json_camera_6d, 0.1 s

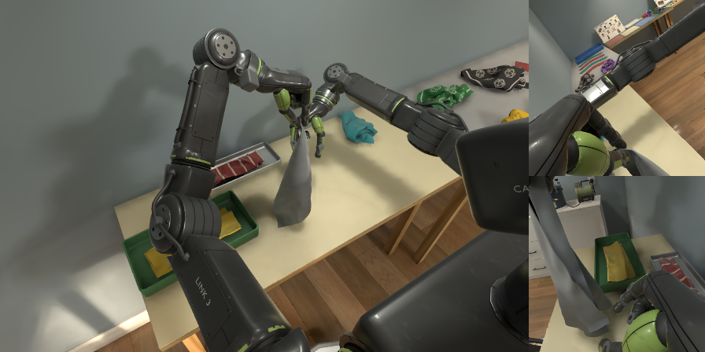R 117 -59 838, 10 99 4, -99 11 -9, 21, tips 15 22 125, 15 72 125, 6 43 74, -10 40 66, -21 39 60. L 78 -114 658, 32 70 64, -89 46 -6, 0, tips 15 -38 125, 17 -51 126, 6 -45 63, -10 -43 56, -22 -42 51. Base. Camera 1515, -2 -68 -74
{"right": {"position": [0.117, -0.059, 0.838], "rotation": [0.090, 0.031, -0.995, -0.991, 0.106, -0.087], "gripper": 0.021, "thumb": [0.015, 0.022, 0.125], "index": [0.015, 0.072, 0.125], "middle": [0.006, 0.043, 0.074], "ring": [-0.010, 0.040, 0.066], "little": [-0.021, 0.039, 0.060]}, "left": {"position": [0.078, -0.114, 0.658], "rotation": [0.332, 0.554, -0.763, -0.888, 0.457, -0.055], "gripper": 0.000, "thumb": [0.015, -0.038, 0.125], "index": [0.017, -0.051, 0.126], "middle": [0.006, -0.045, 0.063], "ring": [-0.010, -0.043, 0.056], "little": [-0.022, -0.042, 0.051]}, "base": [0.000, 0.000, 0.000]}

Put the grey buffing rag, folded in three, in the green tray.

{"right": {"position": [0.109, -0.058, 0.835], "rotation": [0.123, 0.050, -0.991, -0.985, 0.131, -0.116], "gripper": 0.020, "thumb": [0.015, 0.022, 0.125], "index": [0.015, 0.072, 0.125], "middle": [0.006, 0.043, 0.074], "ring": [-0.010, 0.040, 0.066], "little": [-0.021, 0.039, 0.060]}, "left": {"position": [0.077, -0.114, 0.658], "rotation": [0.332, 0.554, -0.763, -0.888, 0.457, -0.055], "gripper": 0.000, "thumb": [0.016, -0.052, 0.121], "index": [0.019, -0.039, 0.121], "middle": [0.006, -0.045, 0.063], "ring": [-0.010, -0.043, 0.055], "little": [-0.021, -0.042, 0.052]}, "base": [0.000, 0.000, 0.000]}
